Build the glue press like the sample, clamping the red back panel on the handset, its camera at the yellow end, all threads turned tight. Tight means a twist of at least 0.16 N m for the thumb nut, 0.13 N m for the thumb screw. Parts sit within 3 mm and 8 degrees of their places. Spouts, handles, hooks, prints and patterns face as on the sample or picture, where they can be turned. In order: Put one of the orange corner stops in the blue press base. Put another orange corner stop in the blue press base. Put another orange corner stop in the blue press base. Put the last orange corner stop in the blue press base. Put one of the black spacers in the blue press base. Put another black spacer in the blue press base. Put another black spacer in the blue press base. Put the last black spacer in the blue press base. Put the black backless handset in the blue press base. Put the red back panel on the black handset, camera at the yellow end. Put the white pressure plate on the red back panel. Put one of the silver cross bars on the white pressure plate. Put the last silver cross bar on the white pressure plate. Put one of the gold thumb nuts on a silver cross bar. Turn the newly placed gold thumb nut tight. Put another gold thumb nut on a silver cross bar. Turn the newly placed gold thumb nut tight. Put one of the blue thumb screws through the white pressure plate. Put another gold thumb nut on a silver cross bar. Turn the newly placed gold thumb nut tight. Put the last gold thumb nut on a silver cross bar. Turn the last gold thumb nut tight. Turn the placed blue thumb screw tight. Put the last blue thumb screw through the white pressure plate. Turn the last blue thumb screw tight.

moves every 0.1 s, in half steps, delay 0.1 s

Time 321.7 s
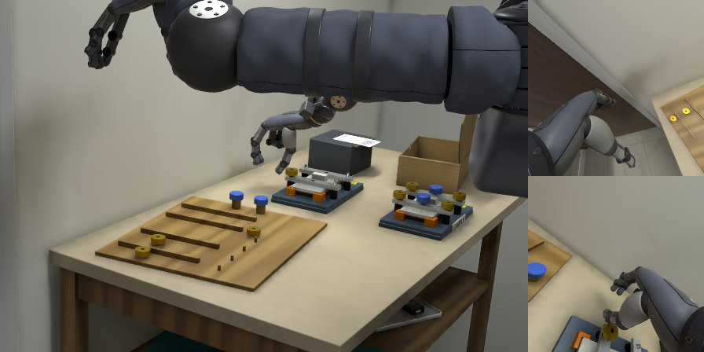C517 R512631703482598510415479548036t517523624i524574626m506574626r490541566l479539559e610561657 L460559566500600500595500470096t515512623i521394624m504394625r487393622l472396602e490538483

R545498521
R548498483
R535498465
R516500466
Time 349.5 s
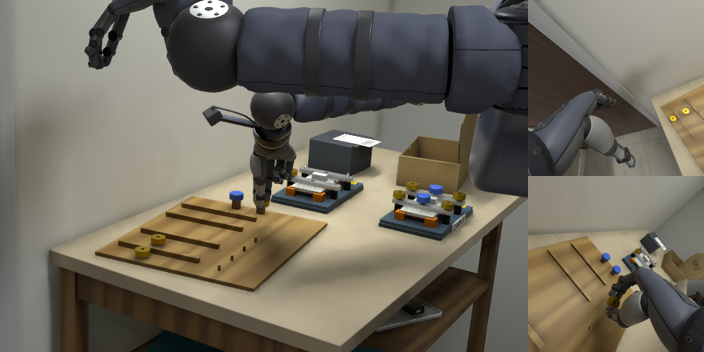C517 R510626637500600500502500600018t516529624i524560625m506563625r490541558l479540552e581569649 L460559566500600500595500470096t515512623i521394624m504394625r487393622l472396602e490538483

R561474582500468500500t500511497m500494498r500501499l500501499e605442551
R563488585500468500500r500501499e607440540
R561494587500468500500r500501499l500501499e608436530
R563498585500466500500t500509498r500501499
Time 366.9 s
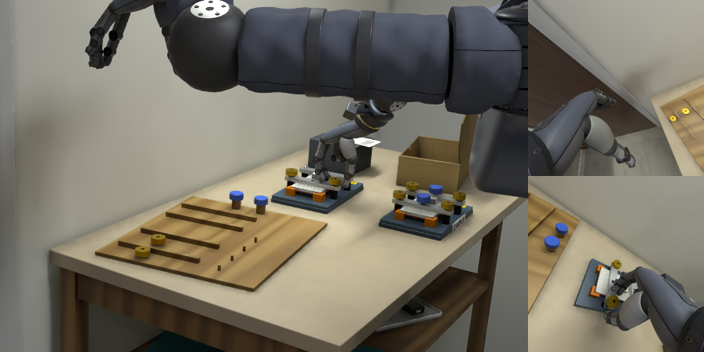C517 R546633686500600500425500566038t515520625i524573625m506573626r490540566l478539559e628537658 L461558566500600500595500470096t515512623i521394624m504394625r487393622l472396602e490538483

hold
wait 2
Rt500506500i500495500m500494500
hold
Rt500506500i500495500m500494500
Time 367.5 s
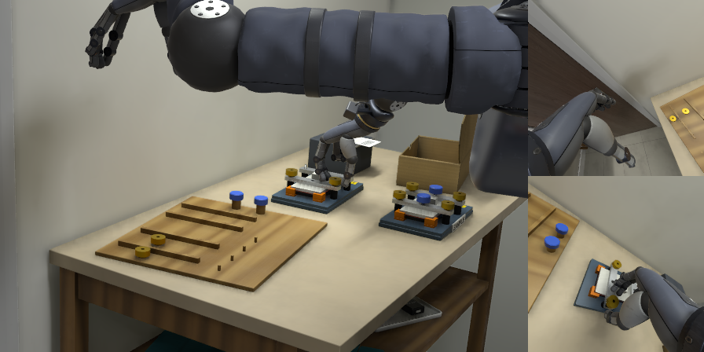C517 R546633686500600500425500566030t515524625i524570625m506569626r490540566l478539559e628537658 L461558566500600500595500470096t515512623i521394624m504394625r487393622l472396602e490538483

Rt500505500i500495500m500494500
Rt500505500i500495500m500494500
Rt500502500i500495500m500494500
Rt500500499i500495500m500499499
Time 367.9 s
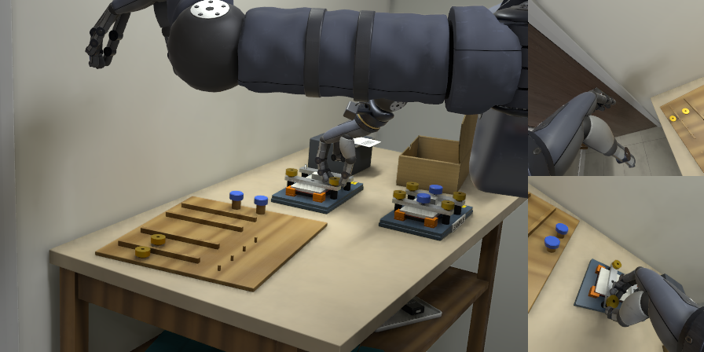C517 R546633686500600500425500566021t515528625i524564625m506563626r490540566l478539559e628537658 L461558566500600500595500470096t515512623i521394624m504394625r487393622l472396602e490538483

Ri500495500
Rt500503499i500499500m500497499
Rt501513497i499497498m500493498r500500499l501500499
Rt501520494i498493497m499490496r500500497l501500497
Rt501520494i498492497m499490496
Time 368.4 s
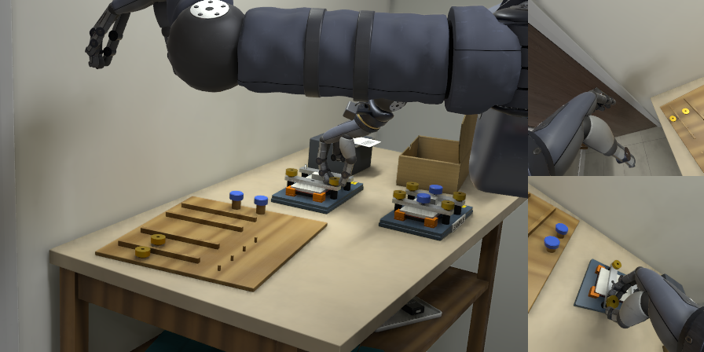C517 R545633686500600500425500566018t515529624i524562625m507562626r490540565l479539559e628537658 L461558566500600500595500470096t515512623i521394624m504394625r487393622l472396602e490538483

R500500500500508500500r500500497
R500498500500524500500t502519494m500490496r500500497l500500498
R500498500500536500500t502520494i499491497m500490496l500500498
R500500500500540500500r500500497l500501498
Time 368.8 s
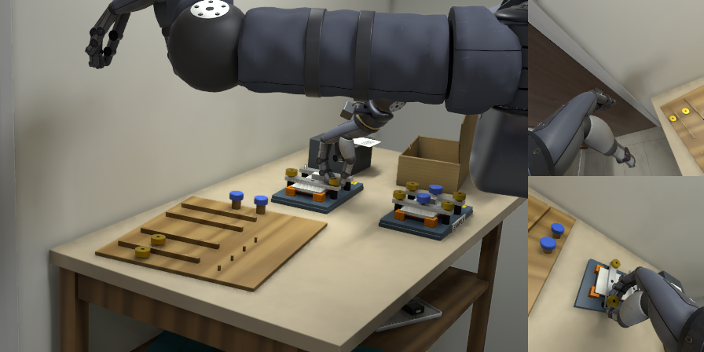C517 R546633686500600500433500575017t515530624i523562625m506562625r490540561l479540555e627539658 L461558566500600500595500470096t515512623i521394624m504394625r487393622l472396602e490538483

R500500500500540500500t503521493r500500497l500501498
R500498500500538500500i498491497m500489495l500501498
R500500500500538500500t504521493r500501498l500501498
R500500500500538500500t505523492i498490497m499488495l500501498
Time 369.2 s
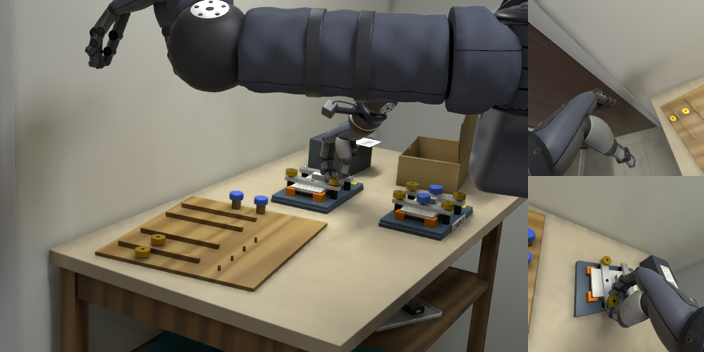C517 R545633686500600500458500591016t513530624i524561625m507562625r490540558l479541553e624542659 L461558566500600500595500470096t515512623i521394624m504394625r487393622l472396602e490538483

R500498500500538500500t506526491i498489496m499487494
R500498500500540500500r499501499
R500500500502540499500i497489496e475520502
R500500500502538499500t507525491m499486494r499501499
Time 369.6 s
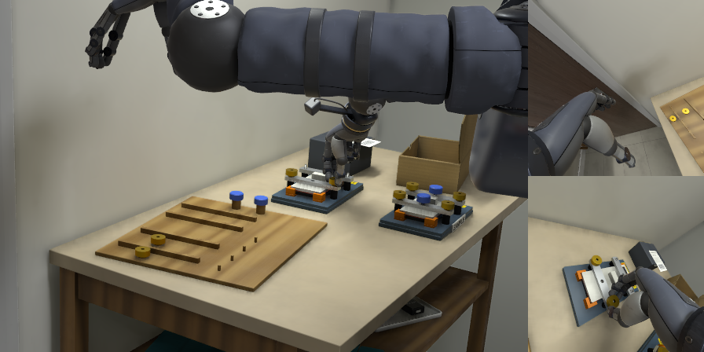C517 R545633686500600500486500599016t513530624i525560625m506562625r490541557l478542551e620547659 L461558566500600500595500470096t515512623i521394624m504394625r487393622l472396602e490538483

R500498500500538500500
R500500500500540500500
R500500500500540500500t509525491r500502499
R502498499500540500500
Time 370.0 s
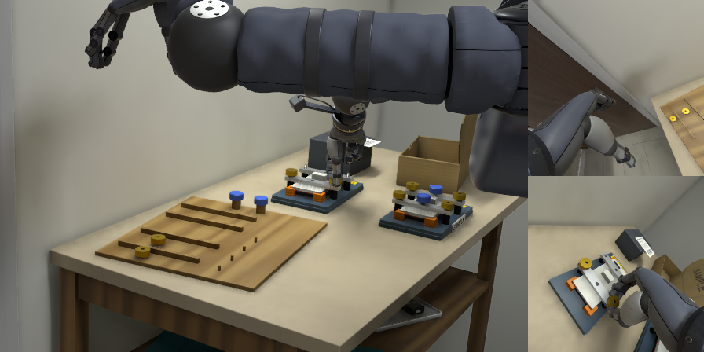C517 R545633686500600500515500599016t511530624i524561625m506562625r490542556l478542551e615552659 L461559566500600500595500470096t515512623i521394624m504394625r487393622l472396602e490538483

R502500499500538500500
R500500500500538500500
R497498499500540500500t511526491i498488496m500488495
R497500499500540500500
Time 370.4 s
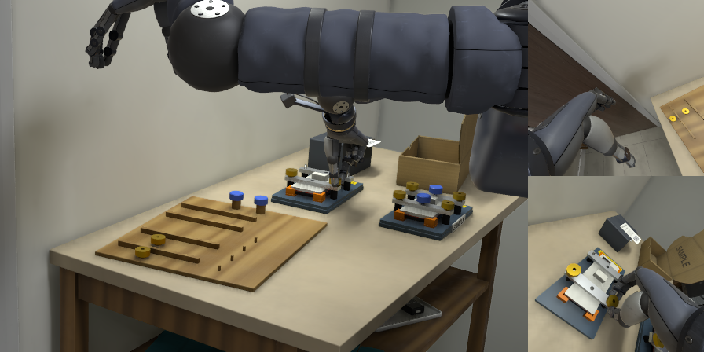C517 R546633686500600500543500590015t511530624i524561625m506561625r490543556l478542551e610557658 L461558566500600500595500470096t515512623i521394624m504394625r487393622l472396602e490538483

R497500499500530500500
Rt513526490m498487494
R498500501500504500500
Rt515526490i497488495
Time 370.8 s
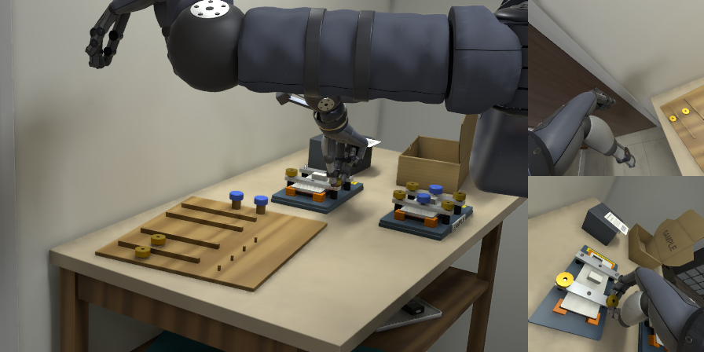C517 R546633686500600500558499582015t510531624i524561625m506561626r490543556l478542551e607559658 L461558566500600500595500470096t515512623i521394624m504394625r487393622l472396602e490538483

hold
R497500502500508500500t515527489i497486494
R495498503498524501500i497484494m501490495
R495498503499536503500t514527489
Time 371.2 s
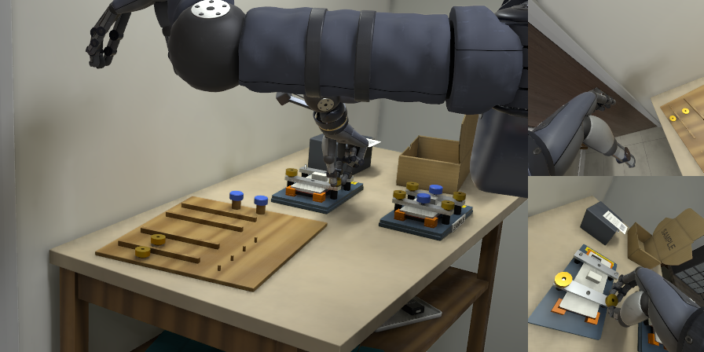C517 R546633685501600500562499579013t512531624i524562625m505558624r490543556l478542551e605560657 L461558566500600500595500470096t515512623i521394624m504394625r487393622l472396602e490538483

R493500504501540502500m500491496
R493498504501532502500
hold
R496500505500504500500t517527489i496483494
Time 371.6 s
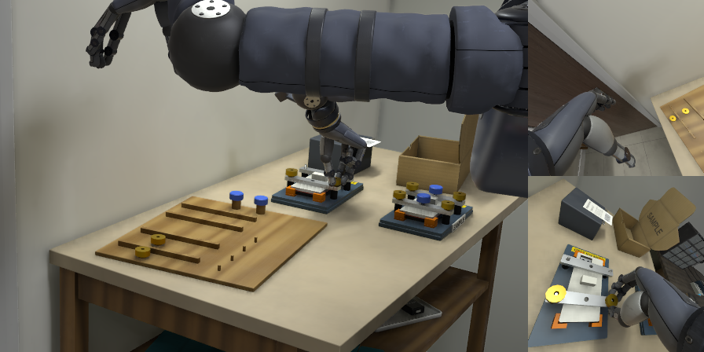C517 R546633685500600500579500562013t511532623i525562625m505558624r490543556l478542551e601562656 L461558566500600500595500470096t515512623i521394624m504394625r487393622l472396602e490538483

hold
hold
Rt518531486i495481492m500489495
R494498506501504502500t518532485i495480491
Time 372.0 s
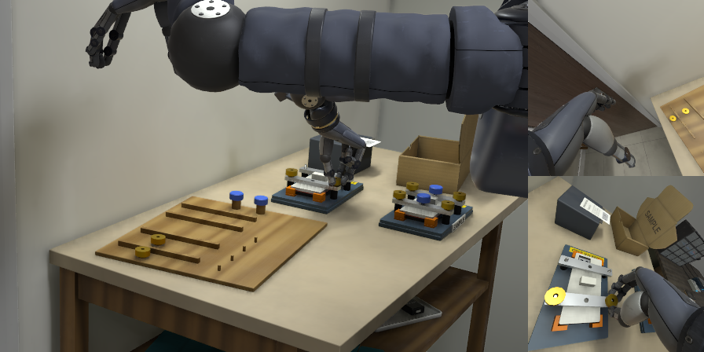C517 R546633685501600500579499561013t511532623i525562625m505558624r490543556l478542551e601563656 L461558566500600500595500470096t515512623i521394624m504394625r487393622l472396602e490538483

R496498505501518502500t519532485
R495500503501528502500e479504497
R494498506501522502500
Rm500494497
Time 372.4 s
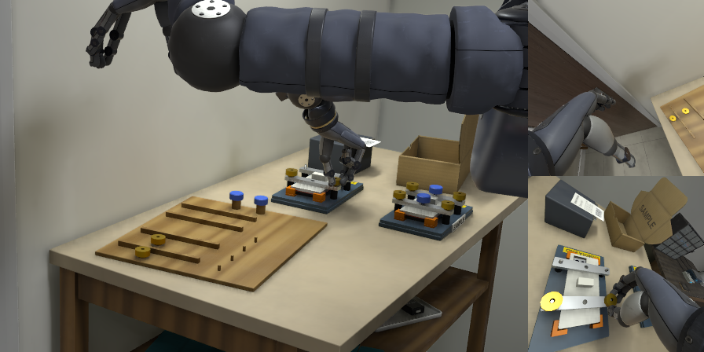C517 R547633684501600500586499551011t513533623i521563625m505555623r490543556l478542551e599563656 L461558566500600500595500470096t515512623i521394624m504394625r487393622l472396602e490538483

hold
hold
R499502503500500500500
hold
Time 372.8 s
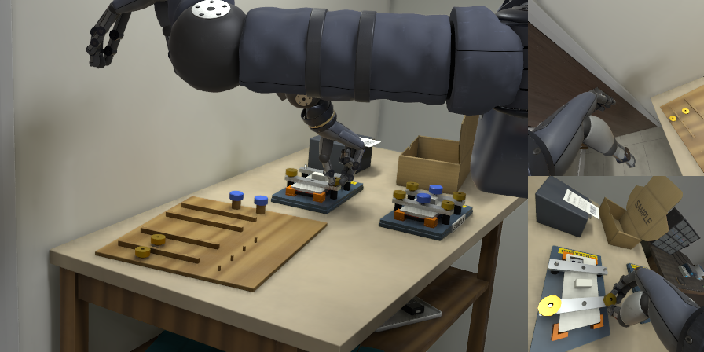C517 R547633684502600500587499549009t515533623i521563625m506551622r490543556l478542551e598563656 L461558566500600500595500470096t515512623i521394624m504394625r487393622l472396602e490538483

Rt514529486i500480492m500494496
hold
Rt511524490i499481493m500498499
Rt504510497i498492498m500501501
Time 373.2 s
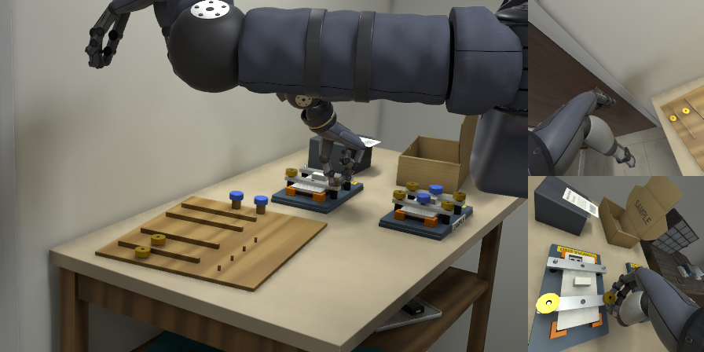C517 R547633683502600499587499549006t517534623i524564625m506546618r490543556l478542551e598564656 L461558566500600500595500470096t515512623i521394624m504394625r487393622l472396602e490538483

Rt499500500i498500500m500503502
Rt500498500i499502500m500504502
Rt501498500i499503500m500505501
Rt502497500i499504500m500507502
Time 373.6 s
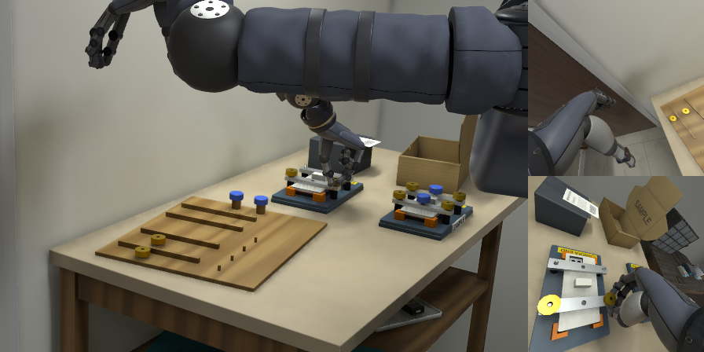C517 R547633684502600499587499549011t514531623i522566626m505547619r490543556l478542551e598563656 L461558566500600500595500470096t515512623i521394624m504394625r487393622l472396602e490538483

Rt502490500i500510500m500520504r500498504l500499503
Rt502489501i501507500m501526506r500499504
Rt500493501i502502500m501530506r500498507l501498506
Rm501513503
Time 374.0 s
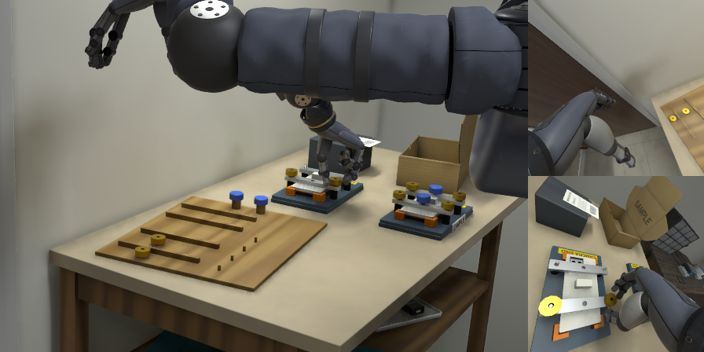C517 R546633685501600500587499549038t516521624i522574626m506573624r490541560l478540555e598563656 L461559566500600500595500470096t515512623i521394624m504394625r487393622l472396602e490538483

Rm500501501r500500503l500500503
Rm500495500r500500502l500500502
Rt500501500r500500502
R498498504501488502500
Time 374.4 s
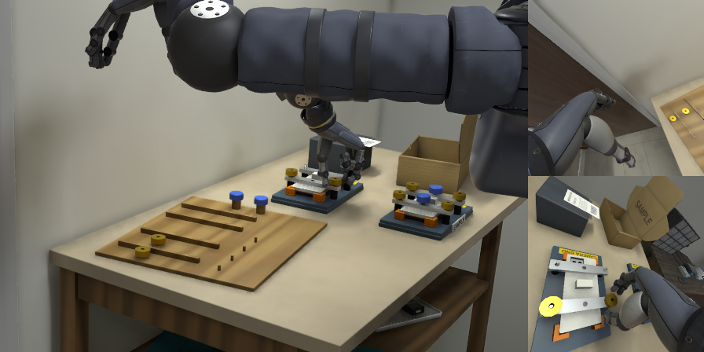C517 R546633685501600500587499549037t515521624i523572626m506573625r490541564l478539558e598563656 L461558566500600500595500470096t515512623i521394624m504394625r487393622l472396602e490538483

R494498509501472502500r500500502l501500501
R494498506501462502500
R498498501500462500500
R502498499500462500500
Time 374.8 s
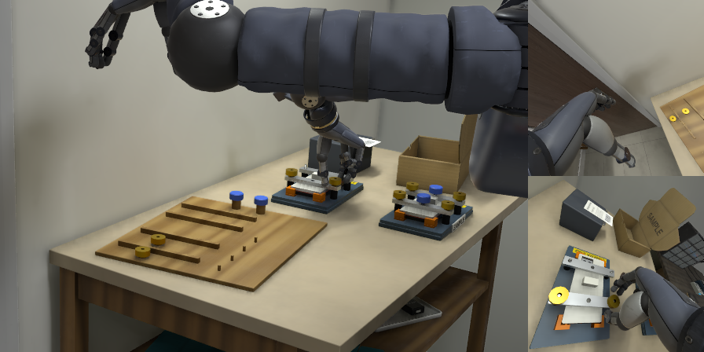C517 R545633686501600500573499569036t515521624i523572626m506573625r490541566l479539559e602561657 L461558566500600500595500470096t515512623i521394624m504394625r487393622l472396602e490538483

R500498500500462500500
R500500500498462501500
R500500500498462501500
R502500499500466500500
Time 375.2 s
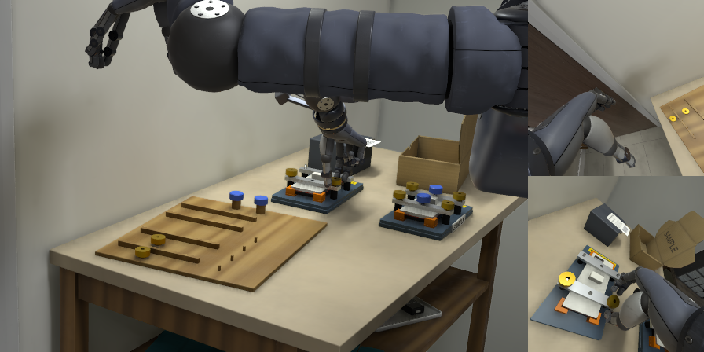C517 R545633686500600500550500587036t515521624i523572626m506573625r490541566l479539559e608557658 L461559566500600500595500470096t515512623i521394624m504394625r487393622l472396602e490538483

R500500500500470500500
R500500500500478500500
R500498500500486500500
R499500498500492500500
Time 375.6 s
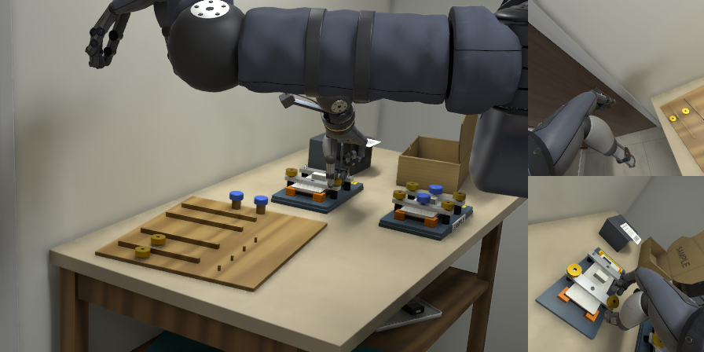C517 R545633686501600500534500594036t515521624i523572626m506573625r490541566l479539559e612555659 L461558566500600500595500470096t515512623i521394624m504394625r487393622l472396602e490538483

R500500500
hold
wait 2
Rt500505500i500494500m500496500
hold
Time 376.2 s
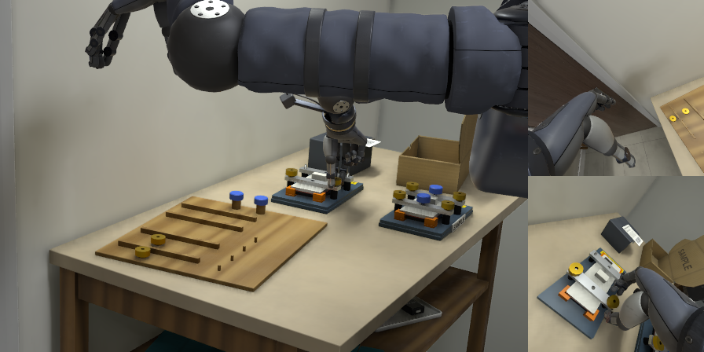C517 R545633686501600500533500594034t516522624i523571626m506572625r490541566l479539559e612555659 L461558566500600500595500470096t515512623i521394624m504394625r487393622l472396602e490538483

Rt499505500i500494500m500496500
Rt499504500i500494500m500496500
Rt500504500i500494500m500496500
Rt500505500i500494500m500496500
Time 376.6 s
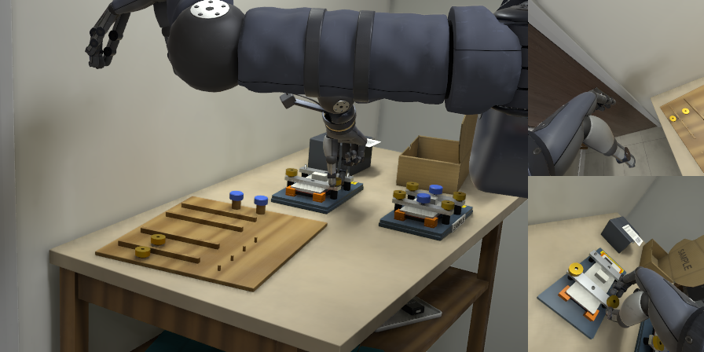C517 R545633686501600500533500594022t515528625i523563626m506566625r490541566l479539559e612555659 L461558566500600500595500470096t515512623i521394624m504394625r487393622l472396602e490538483

Rt500500499i500498499m500496500
Ri500499499m500496500
Rt500505499i500496499m500499500
Rt502518495i499490497m500495497r500500498l500500498
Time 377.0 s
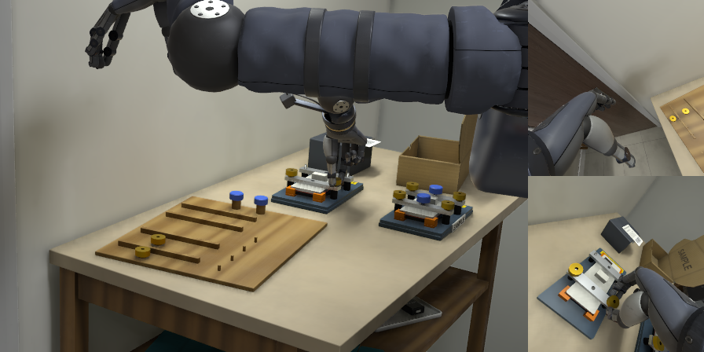C517 R545633686501600500533500594020t515528624i524562626m506563625r490541566l479539559e612555659 L461559567500600500595500470096t515512623i521394624m504394625r487393622l472396602e490538483

Rt503527491i498486495m500490495r500500497
Rl501500497
Rt503524492i497487496r500500497
Rm499490496r500500497l501500498
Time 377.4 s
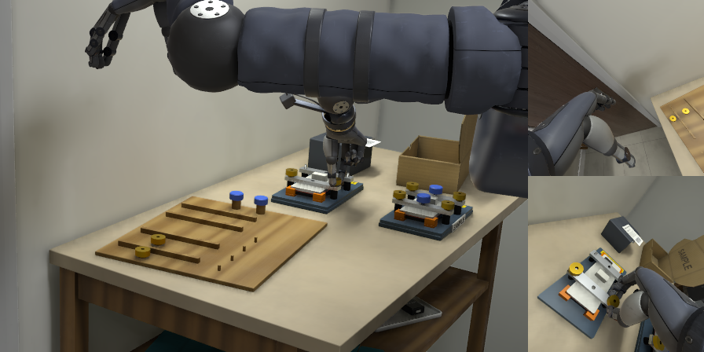C517 R545633686501600500533500594016t515530624i524560625m507563625r490541563l479539557e612555659 L461558566500600500595500470096t515512623i521394624m504394625r487393622l472396602e490538483

Rl500500498
Rr500500497l500500498
hold
Rr500501497l500501498
hold
R503500501
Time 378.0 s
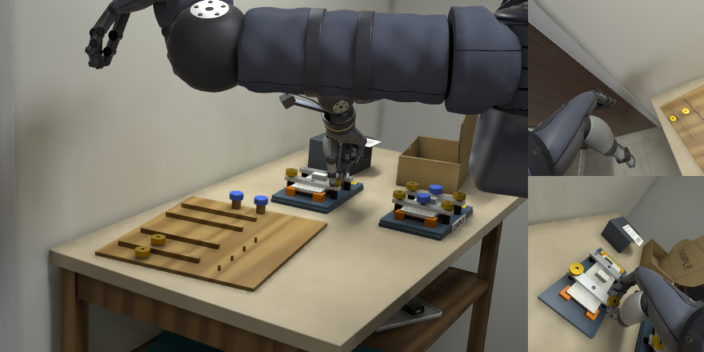C517 R545633686500600500533500595016t515530624i524560626m506563625r490541558l479541553e612555659 L460559566500600500595500470096t515512623i521394624m504394625r487393622l472396602e490538483

Rr500501498l500501498
Rt504527490i497485494m500489495
Rt504530488i497484493m500488494
Rt504533486i497482493m500486494r499501499
hold
R503498501500512500500
R503498501500528500500
R501500502500538500500
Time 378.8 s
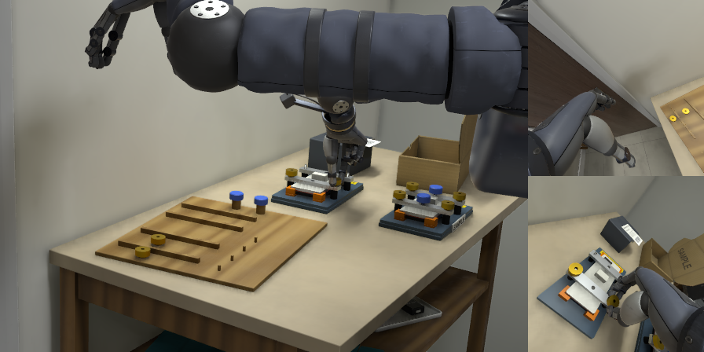C517 R545633686500600500538500592015t514531624i525559625m506562624r490543556l478541551e610556658 L460559566500600500595500470096t515512623i521394624m504394625r487393622l472396602e490538483

R503500501500540500500
R504498499500528500500t509533485i495485493
hold
hold
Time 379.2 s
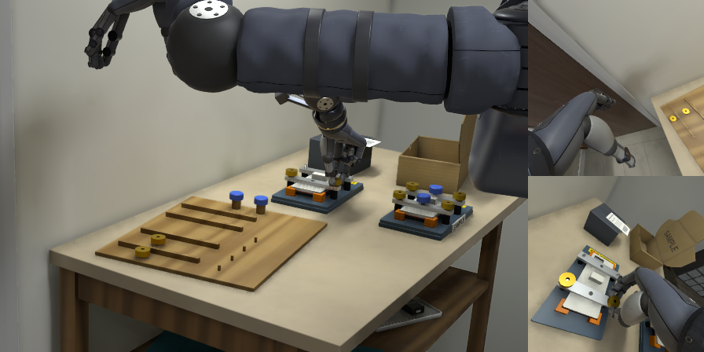C517 R545633686500600500558500581015t510531624i524558625m506563625r490543556l478541551e607559658 L460559566500600500595500470096t515512623i521394624m504394625r487393622l472396602e490538483

Rt512533486m499485493
hold
R506500498500514500500t513533486
R506498498500530500500e480504499
R506498498499526498500t514533486
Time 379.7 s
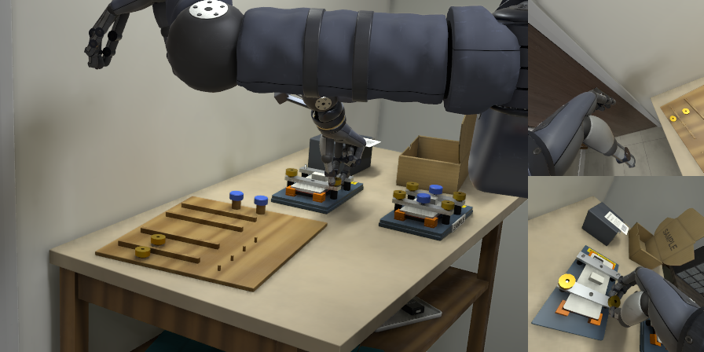C517 R545633686499600500563500578015t509531624i524559625m506563625r490543556l478541551e605560657 L460559566500600500595500470096t515512623i521394624m504394625r487393622l472396602e490538483

hold
Rt516533485
hold
R502498499500500500500
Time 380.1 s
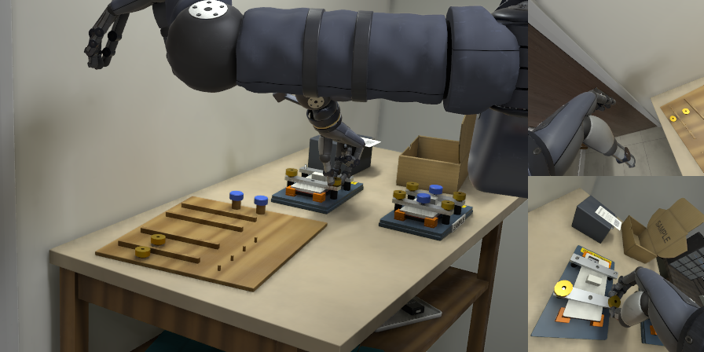C517 R545633686500600500569500573015t509531624i524558625m506563625r490543556l478541551e604560657 L460559567500600500595500470096t515512623i521394624m504394625r487393622l472396602e490538483

Rt517534485i497484493m500484492
hold
hold
hold
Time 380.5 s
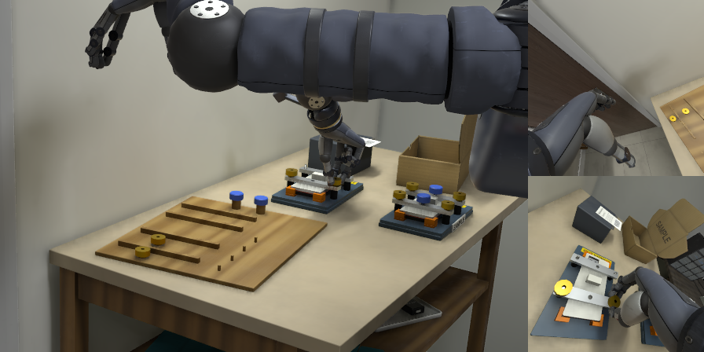C517 R545633686500600500568500573015t510531624i525558625m507563625r490543556l478541551e604560657 L461559567500600500595500470096t515512623i521394624m504394625r487393622l472396602e490538483

Rt517534484i495484493m498484492
R500500500500500500500
Rt518534484
hold
hold
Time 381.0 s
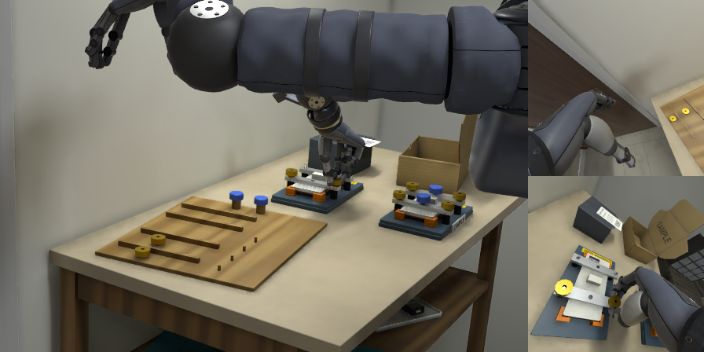C517 R545633686500600500567500574015t510531624i523559625m505563624r490543556l478541551e604560657 L461559567500600500595500470096t515512623i521394624m504394625r487393622l472396602e490538483

Rt513523492i498489496m500490496
Rt502506499i500497499m500497499
Rt488485504i501504501m500503501
Rt487482505i501506501m500505501
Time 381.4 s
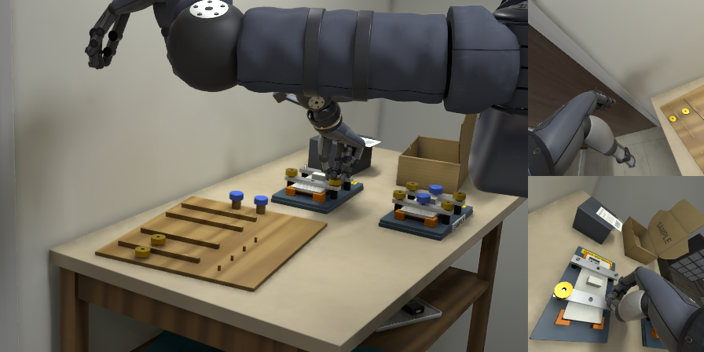C517 R545633688500600500568500573000t527544620i523556624m505562624r490543556l478541551e604560657 L460559567500600500595500470096t515512623i521394624m504394625r487393622l472396602e490538483

Rt488485503i500507501m500505501
Rt489490500i500508500m500505500r500500501l500500501
Rt496491500i500511500m501508500r500500503l500500503
Rt500494500m501505500r500499503l500499503
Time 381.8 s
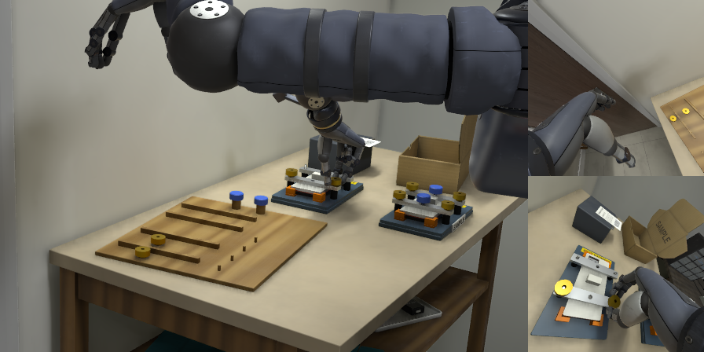C517 R545633686500600500568500573027t513525624i523566625m505569625r490543557l478541551e603560657 L461558566500600500595500470096t515512623i521394624m504394625r487393622l472396602e491538483

Rt502498500i500505500m501502500r500498506l501498505
Rt502500500r500499504l500499503
Ri500499500r500500504l500500503
Rr500500502l500500502
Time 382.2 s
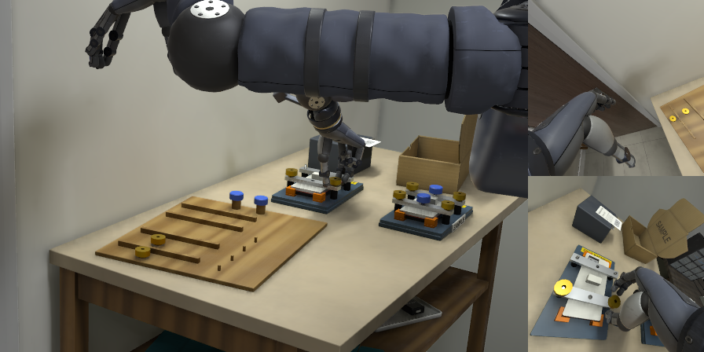C517 R545633686500600500568500573036t514521624i523573625m506572625r490541562l478540556e603560657 L461559566500600500595500470096t515512623i521394624m504394625r487393622l472396602e490538483

R499492498500502500500t501500500r500500502
R497470495r500500502l501500501
R487454487502498499500l501500501
R461464470502484499500r500499501
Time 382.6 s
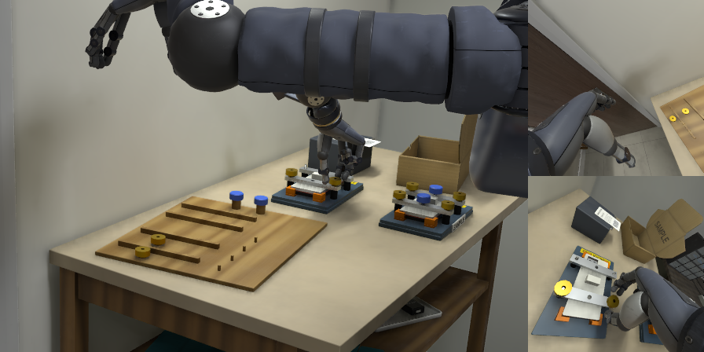C517 R544629686500600500569500573036t515521624i523572625m506572625r490541565l478540558e603559658 L461559567500600500595500470096t515512623i521394624m504394625r487393622l472396602e490538483

R434480454500474500500r500499501
R421492449500470500500l500499501
R417498447500468500500
R420500447500466500500
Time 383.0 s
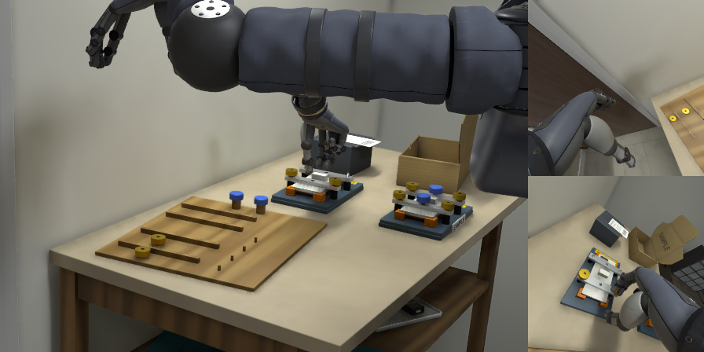C517 R530625676500600500553500585036t515521624i523572625m506572625r490540566l478539559e594563656 L461559566500600500595500470096t515512623i521394624m504394625r487393622l472396602e490538483

R423502448500468500500
R428508452499470503500e451512484
R438514457499474503500e460508486
R457516471500482500500
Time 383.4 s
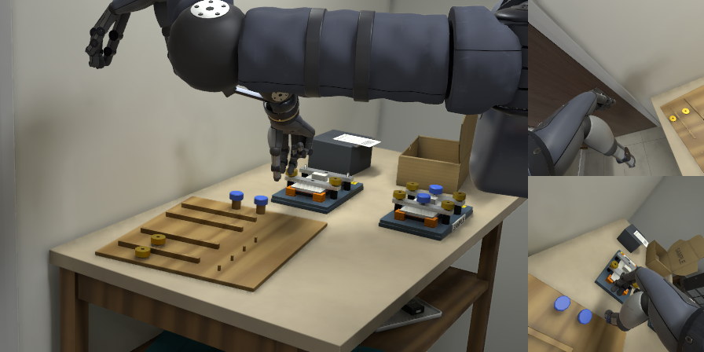C517 R514626665500600500532500595036t515521624i523572625m506572625r490540566l478539560e584566652 L461558566500600500595500470096t515512623i521394624m504394625r487393622l472396602e490538483

R475518483500488500500
R485514491
R494508494500496500500
R498504497
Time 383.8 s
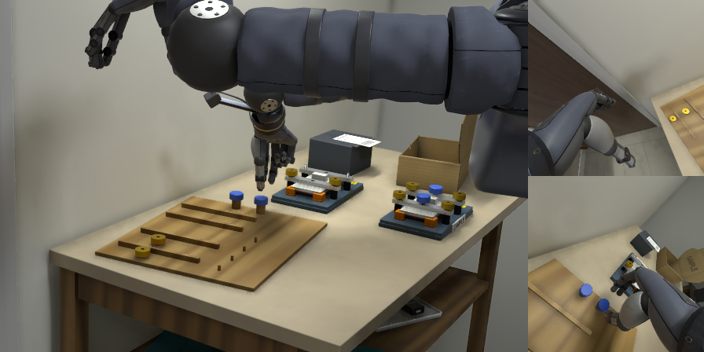C517 R508629661500600500525500597036t515521624i523572625m506572625r490540566l478539560e581567650 L461558566500600500595500470096t515512623i521394624m504394625r487393622l472396602e490538483

hold
hold
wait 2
R500506500
R498514501
